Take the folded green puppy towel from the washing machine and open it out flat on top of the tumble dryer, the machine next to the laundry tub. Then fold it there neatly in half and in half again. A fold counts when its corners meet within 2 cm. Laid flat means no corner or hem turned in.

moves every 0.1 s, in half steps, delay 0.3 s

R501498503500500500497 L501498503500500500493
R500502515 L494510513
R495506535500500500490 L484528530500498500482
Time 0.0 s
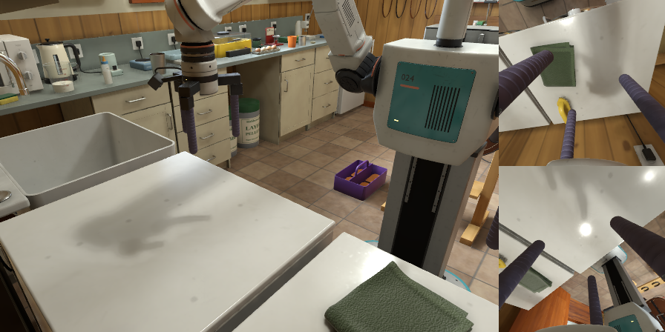C528 R476572414500600500428500570116e543489485 L585567326500600500572500431116e648481400

R486510564 L471546550
R480514592500500500493 L460558565500498500489
R478518606 L455566572
R477518608500500500493 L456568572499498502489
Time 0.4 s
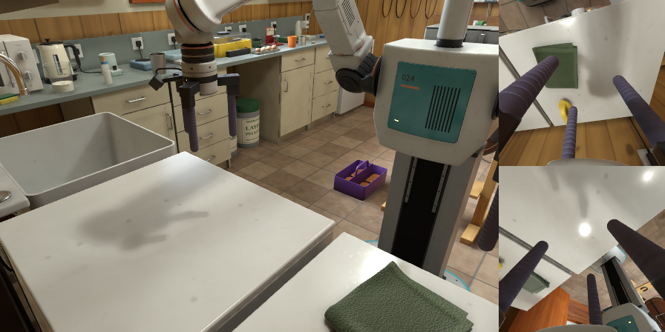C528 R476573419500600500428500569106e543487487 L582572331500600500573500431098e646481401

R476518606 L457568571499496502500
R479518605500500500493 L457568571500496500494
R479518605 L460562563
R479518605502500501497 L469550550
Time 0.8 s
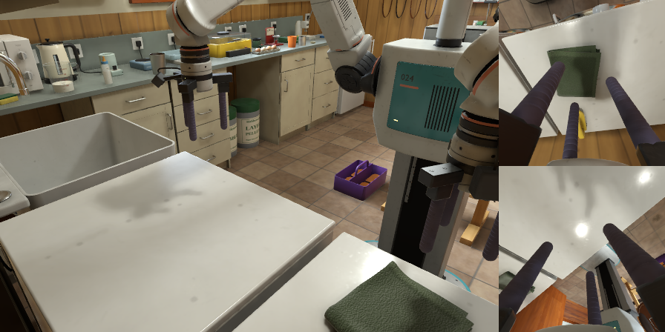C528 R470578445500600500428500569092e542482505 L571589348500600500574500433076e636482408

R484514589 L483530532
R490508566 L494510513501498503500
R496504538 L502500501
L505498498500500500500
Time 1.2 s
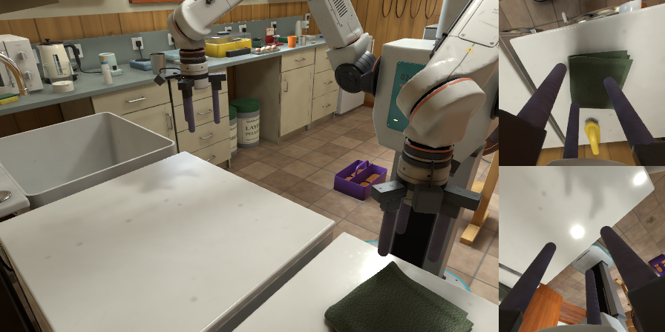C528 R465582465500600499428500569082e541480515 L564600359501600500575499433070e630484411

R502498501
hold
hold
hold
